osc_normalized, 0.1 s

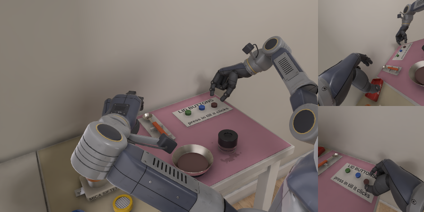R 582 -227 865, 8 57 -82, 99 -13 0, 19, tips 15 23 125, 15 71 126, 6 43 75, -10 40 66, -21 39 60. L 530 170 984, 44 -38 -82, -51 64 -57, 72, tips 15 -3 124, 23 -90 125, 6 -91 125, -10 -40 66, -22 -39 59. Base. Camera 87 460 1358, 65 -54 -53, -67 -73 -7

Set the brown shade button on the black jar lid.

[0.000, 0.000, 0.000, 0.000, 0.000, 0.000, 0.60, 0.000, 0.000, 0.000, 0.000, 0.000, 0.000, 0.000, 0.000, 0.000, 0.000, 0.000, 0.000, 0.000, 0.000, 0.000, 0.018, 0.038, -0.002, -0.051, -0.023, 0.039, -0.51, 0.000, 0.000, 0.000, 0.000, 0.000, 0.000, 0.000, 0.000, 0.000, 0.000, 0.000, 0.000, 0.000, 0.000, 0.000, 0.000, 0.000, 0.000]
